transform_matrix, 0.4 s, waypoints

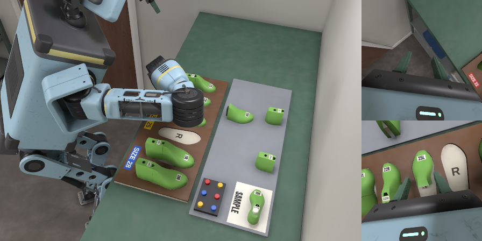R 444 -203 61, 39 -33 -86, -65 -76 0, 60. L 520 347 188, 42 0 -91, 0 -100 0, 53. Base. Camera 50 -1114 1099, 25 62 -74, 92 -38 0
right matrix: 0.655 -0.650 0.385 0.444 -0.558 -0.760 -0.334 -0.203 0.510 0.003 -0.860 0.061; gripper: 0.060
left matrix: 0.907 0.003 0.420 0.520 0.002 -1.000 0.004 0.347 0.420 -0.003 -0.907 0.188; gripper: 0.053
base: 0.000 0.000 0.000

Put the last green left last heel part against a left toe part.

right matrix: 0.661 -0.645 0.384 0.509 -0.558 -0.765 -0.322 -0.230 0.501 -0.001 -0.865 0.091; gripper: 0.057
left matrix: 0.909 0.010 0.417 0.520 0.007 -1.000 0.008 0.347 0.417 -0.005 -0.909 0.187
